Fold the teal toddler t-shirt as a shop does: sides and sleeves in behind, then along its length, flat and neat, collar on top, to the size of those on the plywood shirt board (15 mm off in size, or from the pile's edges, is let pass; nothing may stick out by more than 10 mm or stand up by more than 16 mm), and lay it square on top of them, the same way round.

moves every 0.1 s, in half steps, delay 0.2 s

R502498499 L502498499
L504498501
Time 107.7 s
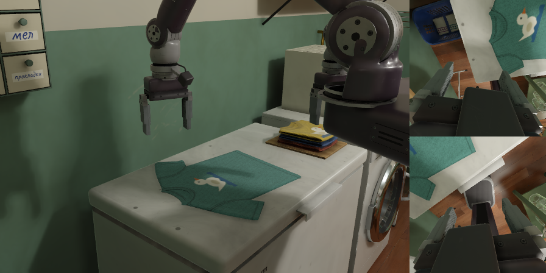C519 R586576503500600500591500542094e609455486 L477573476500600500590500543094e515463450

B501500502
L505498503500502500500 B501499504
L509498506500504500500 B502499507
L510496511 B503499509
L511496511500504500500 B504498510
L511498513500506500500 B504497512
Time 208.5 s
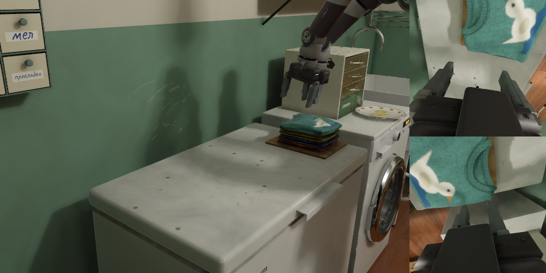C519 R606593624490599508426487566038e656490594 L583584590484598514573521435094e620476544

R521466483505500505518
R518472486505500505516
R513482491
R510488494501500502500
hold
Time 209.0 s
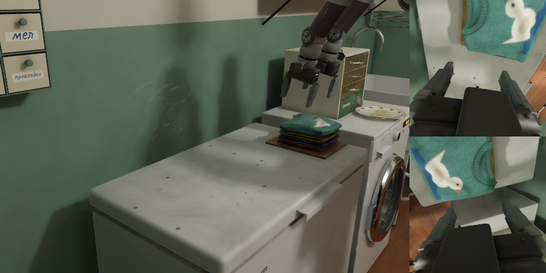C519 R611583620485598513427480565094e661475591 L583584590484598514573521435094e620476544

hold
hold
R505494497 L505494495
R508490494 L508488492
R515482490502500501500 L516480488502500501500
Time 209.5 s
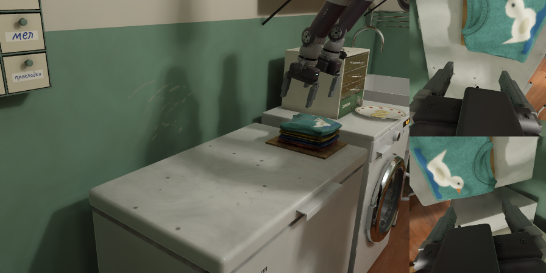C519 R612583620484598513427479565094e661473590 L583584590484598514573521435094e620476544

R520472487 L521472483
R527466482502500501500 L527462476501500502500
R530462481501500502500 L530458473
R532460482 L532458473
R531462483502500501500 L531458475502500501500
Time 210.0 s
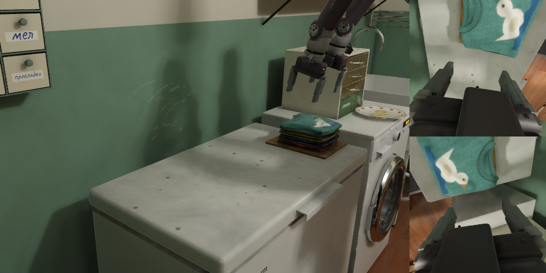C519 R617576617483597515427478565094e665467588 L588577586483597515573523435094e623469542

R527466484 L529462477
R523472485500500500500 L524468479499500502500
R515478490 L516478486
R510486492500500500500 L510486492500500500500
L505494495
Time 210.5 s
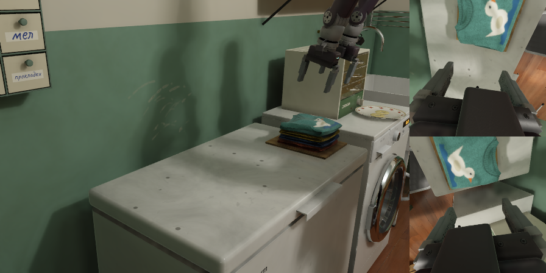C519 R624567613482597516427476564094e671457584 L595567580481597516572525436094e629457536

hold
hold
R502498499
hold
hold
hold
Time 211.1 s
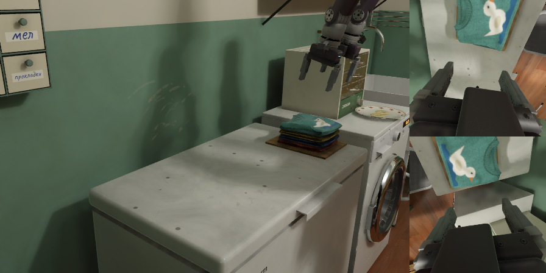C519 R624566612482597516427476564094e673455583 L596567579482597516572524436094e630456535

R503498497
hold
hold
hold
hold
hold
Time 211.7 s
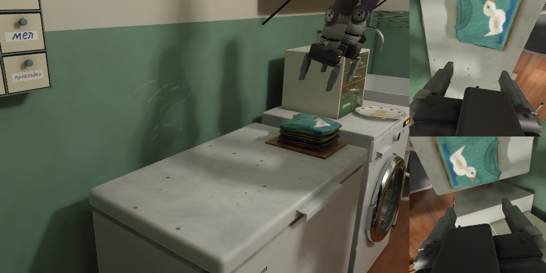C519 R625566612482597516427476564094e673455583 L596567579482597516572524435094e630456535

hold
hold
hold
hold
hold
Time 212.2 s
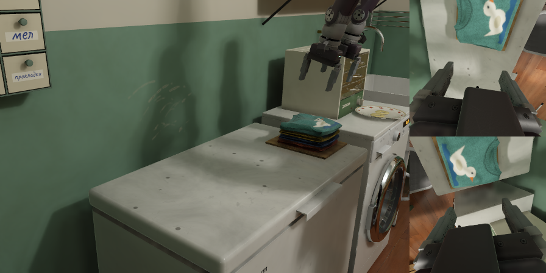C519 R625566612482597516427476564094e673455583 L596567579482597516572524435094e630456535

done
